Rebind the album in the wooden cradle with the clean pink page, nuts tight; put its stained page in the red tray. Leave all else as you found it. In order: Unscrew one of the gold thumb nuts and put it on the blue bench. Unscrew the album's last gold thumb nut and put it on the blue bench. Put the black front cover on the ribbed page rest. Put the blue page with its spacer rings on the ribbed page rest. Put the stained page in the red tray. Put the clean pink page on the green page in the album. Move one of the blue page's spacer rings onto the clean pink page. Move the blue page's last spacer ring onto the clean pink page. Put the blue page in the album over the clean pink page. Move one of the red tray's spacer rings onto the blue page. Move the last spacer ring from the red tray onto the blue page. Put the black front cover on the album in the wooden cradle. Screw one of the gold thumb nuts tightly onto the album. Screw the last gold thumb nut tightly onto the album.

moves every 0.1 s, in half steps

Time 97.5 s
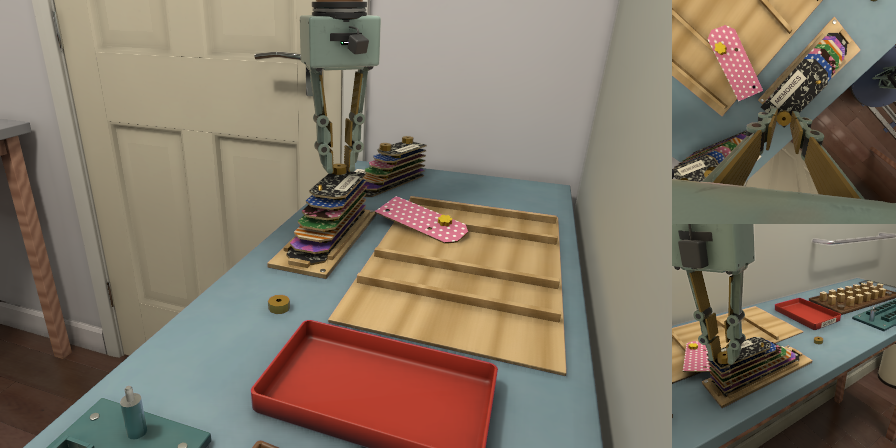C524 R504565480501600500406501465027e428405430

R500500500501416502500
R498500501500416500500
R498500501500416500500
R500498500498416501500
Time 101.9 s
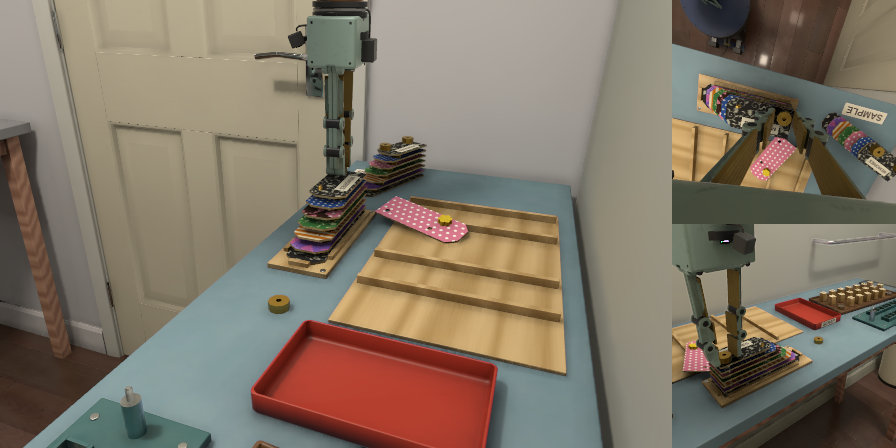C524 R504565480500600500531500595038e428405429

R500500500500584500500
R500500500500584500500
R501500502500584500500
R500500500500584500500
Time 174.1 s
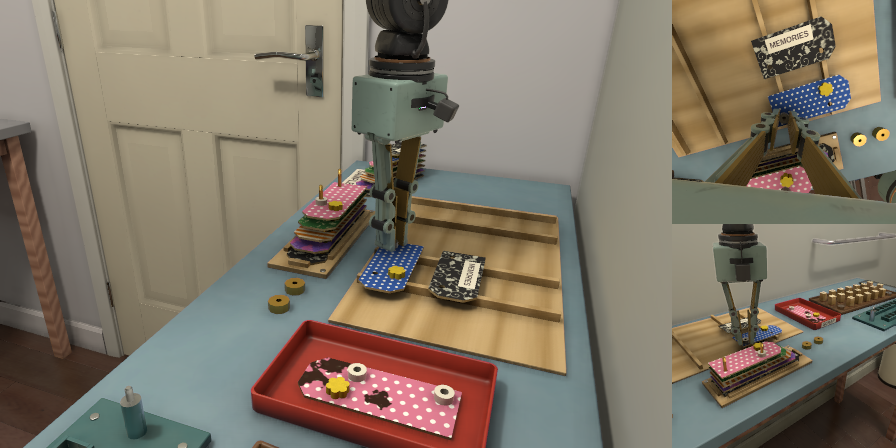C524 R526583437500600500430500429018e448414410

R500476500
R500454500
R500436500
R496422508
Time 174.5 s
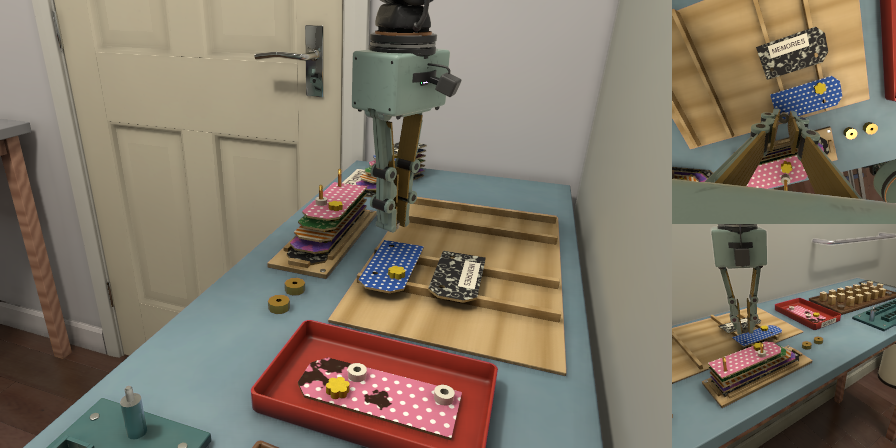C524 R526572438500600500430500429018e444410408

R491420518
R483434536
R475452551
R466472573
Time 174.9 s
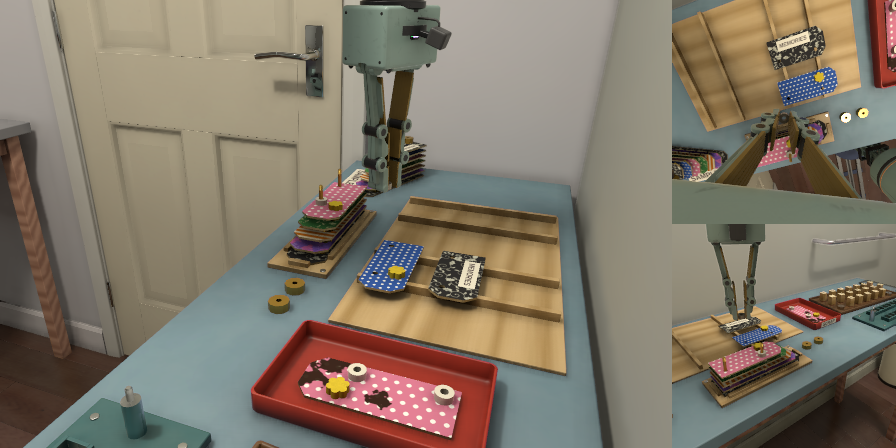C524 R522560446501600500430500429018e436403409

R458486591
R451496604
R450500606
R453502597
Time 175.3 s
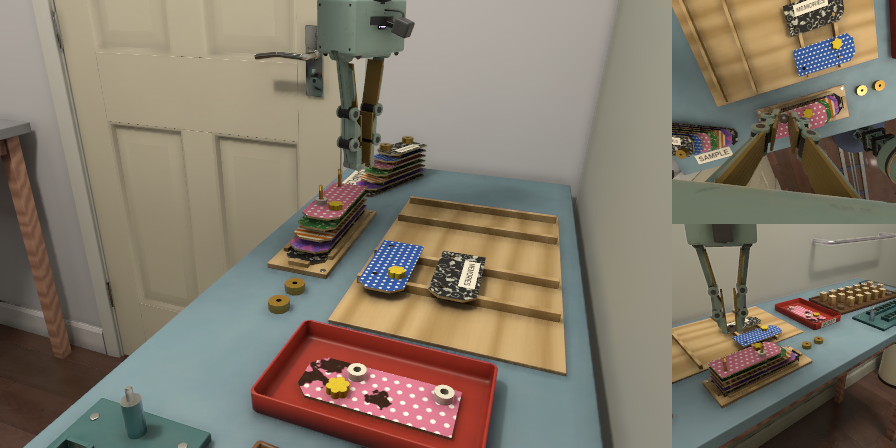C524 R512559466500600499430499429018e430403420

R459506584
R468514566
R477520548
R486520528
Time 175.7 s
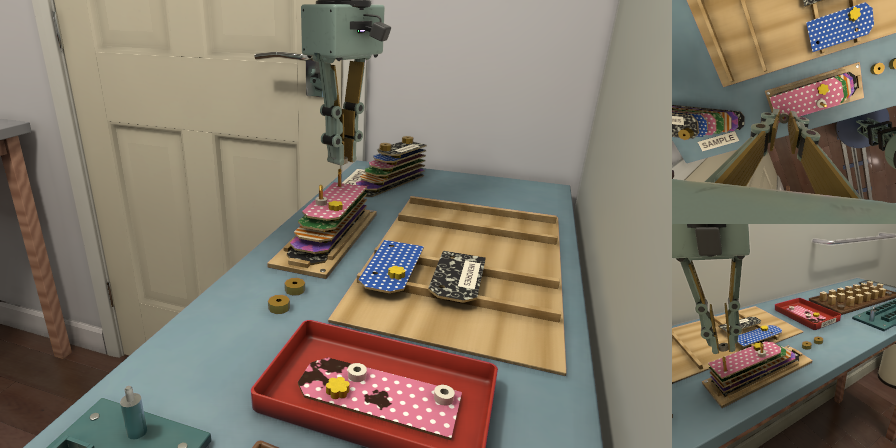C524 R505561479500600499430499429018e427404428

R494516513
hold
R500504500
hold
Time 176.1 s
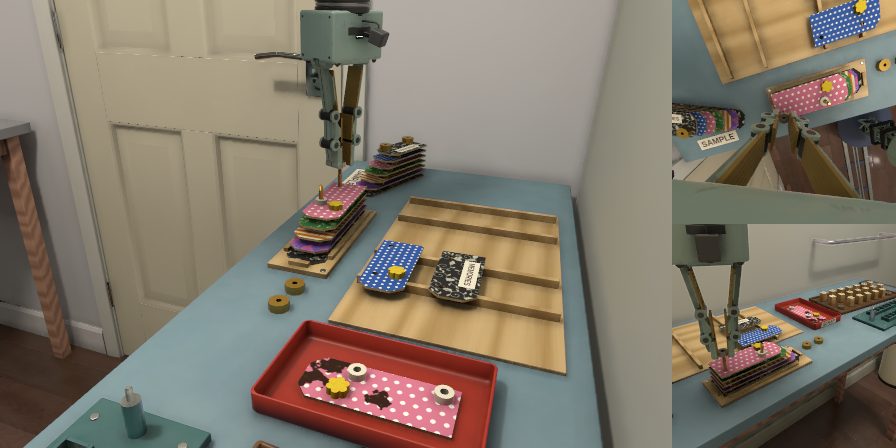C524 R505563480500600500430500429018e428405429

hold
hold
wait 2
R500504500
R498508501
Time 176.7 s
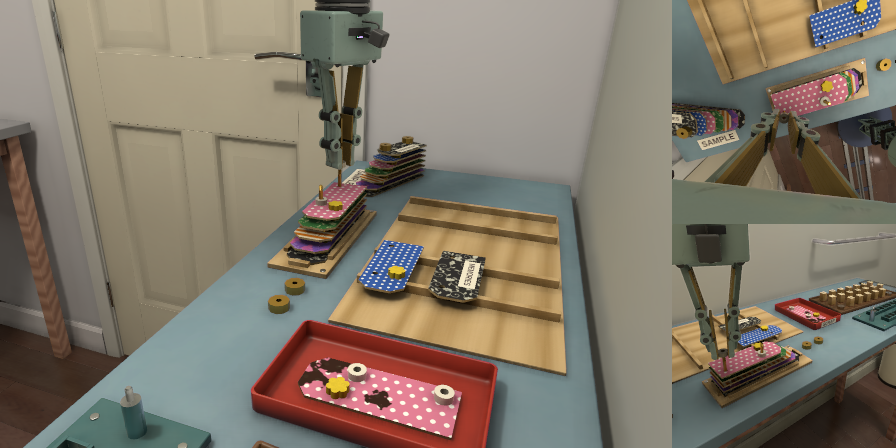C524 R505563480500600500430500429018e428405429

R498510501
R500510500
R503508501
R501508502
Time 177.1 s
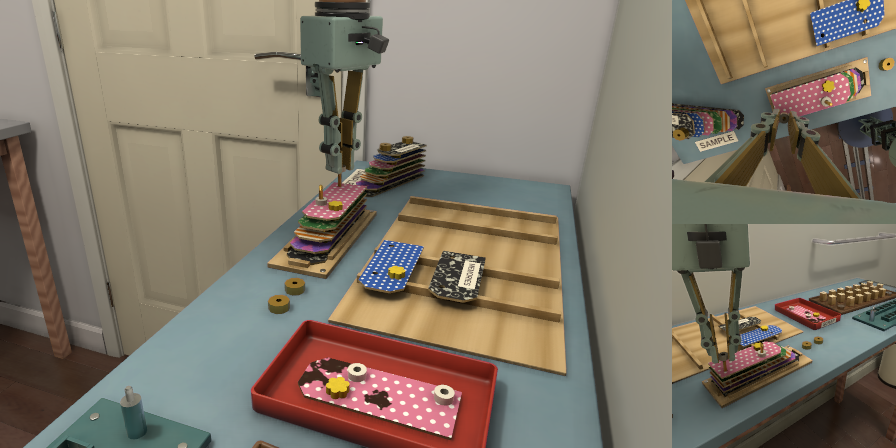C524 R505565480500600500430500429018e429406430

hold
hold
hold
R500510500
R500518500
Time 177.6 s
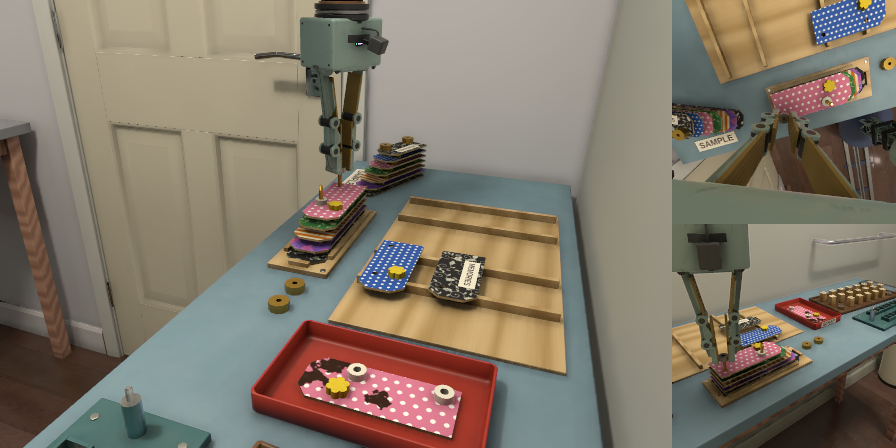C524 R505566480500600500430500429018e429406430

R500528500
R500528500
R500524500
R500516500500500500511
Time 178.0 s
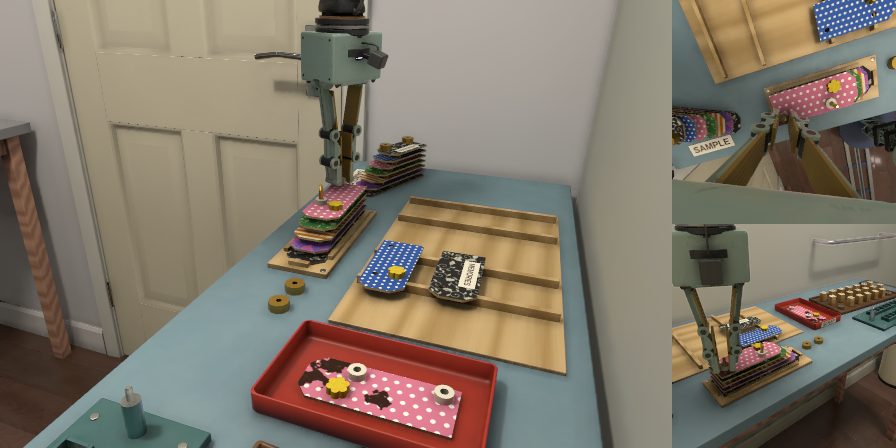C524 R505572480500600500430500429018e431409432

R499508498
hold
hold
hold
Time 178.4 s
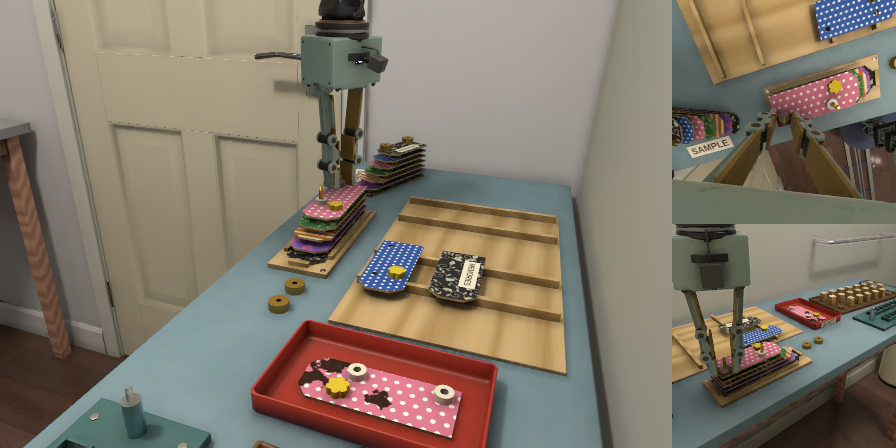C524 R505573480500600500430500429029e432409432

hold
R500490500
R500478500
R500464500
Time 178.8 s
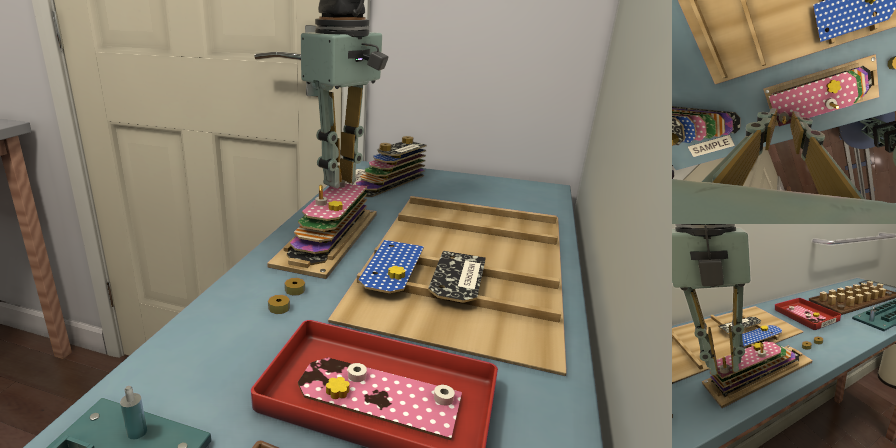C524 R505572480500600500430500429029e431409431

R500456500500500500540
R502460499500504500540
R504470492500508500540
R510480475500516500538
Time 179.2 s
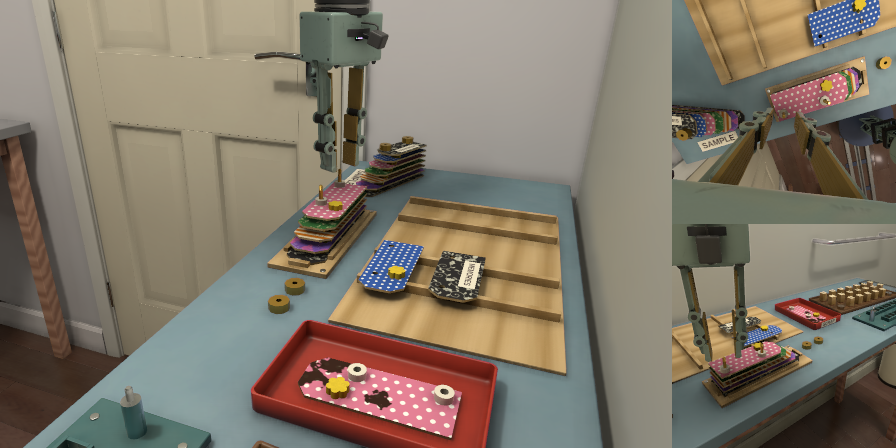C524 R505563479500600500428500431051e428405429

R516482454500524500500
R526486428500534500500
R534494408500542500500
R539500393500546500500
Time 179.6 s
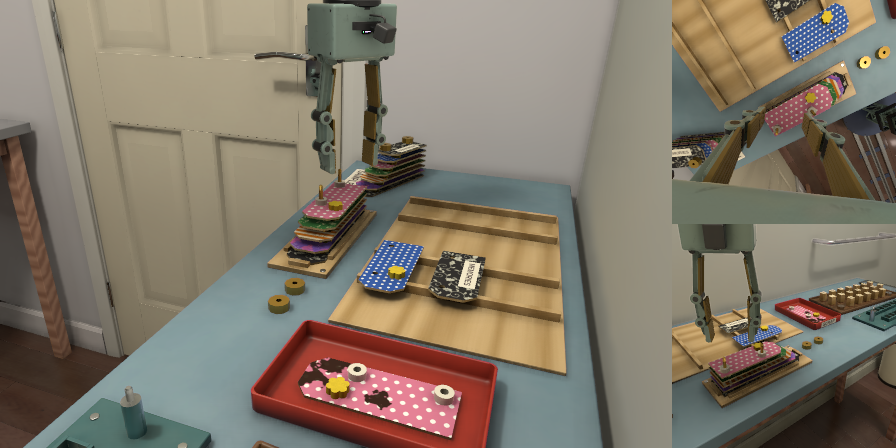C524 R510560466500600500414500449075e429402421

R541500388500548500500
R543500387498548501500
R541500388498548501500
R538504396497544499500
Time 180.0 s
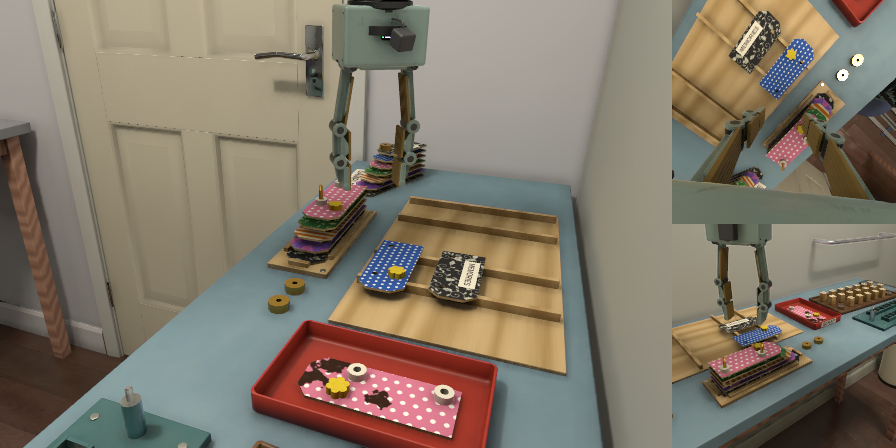C524 R519561443499600502402500481075e434402408

R534508408496540499500
R526520428496538499500
R520536447496538499500
R513552466497536499500
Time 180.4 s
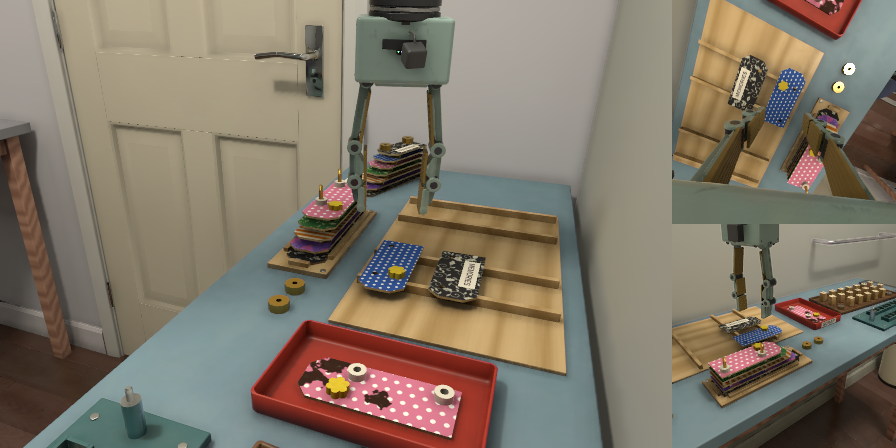C524 R525564427499600501400499510075e439403401

R508564480497534499500
R503566490497528499500
R499554498497522499500
R501536502497514499500
